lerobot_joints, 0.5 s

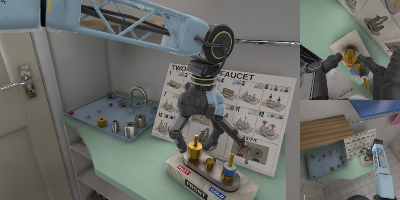R joints 6 18 -20 87 7 76 19, 662 -235 924, 0 1 -100, 70 -71 -1, 46, tips 0 -36 176, 30 123 159, 0 33 178, -30 125 157. Torso joints 172. Camera 249 -393 1250, 72 56 -40, 61 -79 -1
{"j1.pos": 6.4, "j2.pos": 18.1, "j3.pos": -19.8, "j4.pos": 87.4, "j5.pos": 6.9, "j6.pos": 75.8, "j7.pos": 18.5, "grip.pos": 30, "thumb_x.pos": 0.0, "thumb_y.pos": -36.0, "thumb_z.pos": 175.6, "index_x.pos": 30.3, "index_y.pos": 123.1, "index_z.pos": 158.5, "middle_x.pos": 0.0, "middle_y.pos": 33.1, "middle_z.pos": 177.9, "ring_x.pos": -30.3, "ring_y.pos": 124.7, "ring_z.pos": 157.0, "t1.pos": 171.9}

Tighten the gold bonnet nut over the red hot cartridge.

{"j1.pos": 12.5, "j2.pos": 18.0, "j3.pos": -11.8, "j4.pos": 86.8, "j5.pos": 4.4, "j6.pos": 76.4, "j7.pos": -28.7, "grip.pos": 30, "thumb_x.pos": 0.0, "thumb_y.pos": -35.9, "thumb_z.pos": 175.7, "index_x.pos": 30.3, "index_y.pos": 125.2, "index_z.pos": 156.5, "middle_x.pos": 0.0, "middle_y.pos": 33.0, "middle_z.pos": 177.8, "ring_x.pos": -30.3, "ring_y.pos": 123.8, "ring_z.pos": 157.3, "t1.pos": 171.9}
